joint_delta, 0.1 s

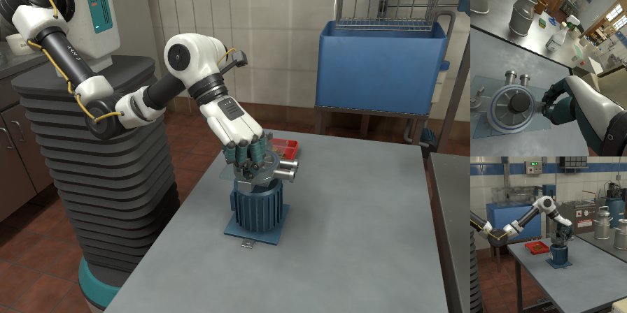R joints 40 15 88 -2 -92 22, 595 -374 189, 0 0 -100, 88 -48 1, 7, tips 14 35 124, 24 56 125, 7 59 126, -10 42 56, -22 42 51. Torso joints 340. Base. Camera 754 -887 552, -28 80 -53, 96 29 -6

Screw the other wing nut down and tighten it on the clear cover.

R502501499502495502493t504514495i498493497m499492496r500500500l500500500 B500500500
